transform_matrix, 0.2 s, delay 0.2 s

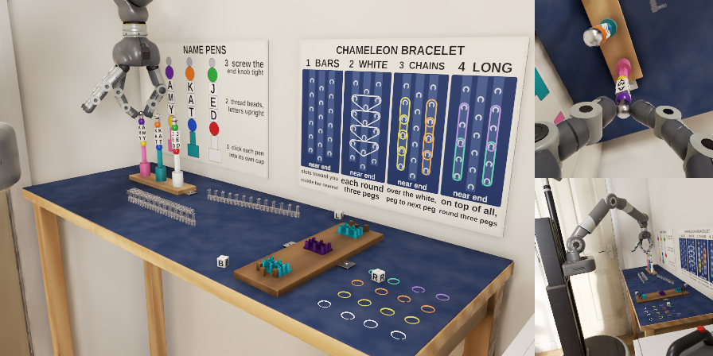R 647 268 185, 0 0 -100, -87 49 0, 13, tips 0 -19 176, 30 125 157, 0 17 178, -30 124 157. Base. Camera -156 -706 336, 78 57 -26, 59 -81 0
matrix: -0.495 -0.869 -0.001 0.647 -0.869 0.495 -0.003 0.268 0.003 -0.001 -1.000 0.185; gripper: 0.013; thumb: 0.000 -0.019 0.176; index: 0.030 0.125 0.157; middle: 0.000 0.017 0.178; ring: -0.030 0.124 0.157
base: 0.000 0.000 0.000

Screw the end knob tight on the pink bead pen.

matrix: -0.680 -0.733 0.004 0.646 -0.733 0.680 0.000 0.268 -0.002 -0.003 -1.000 0.185; gripper: 0.000; thumb: 0.000 -0.010 0.173; index: 0.030 0.118 0.163; middle: 0.000 0.006 0.174; ring: -0.030 0.120 0.161
